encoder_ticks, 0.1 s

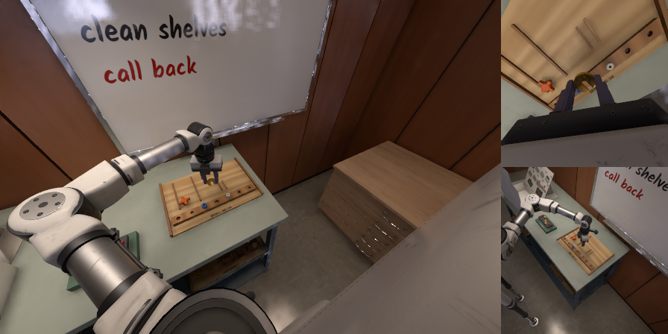R joints -37 97 92 101 84 87 -37, 740 -121 123, 1 0 -100, -45 -89 0, 37. Torso joints 687. Base. Camera 243 -39 634, 65 -35 -68, -48 -88 0
1629,3154,3091,3194,2998,3036,1631,37,687,0,0,2048

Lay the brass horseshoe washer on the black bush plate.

1515,3165,3093,3252,2989,3030,1518,27,687,0,0,2048
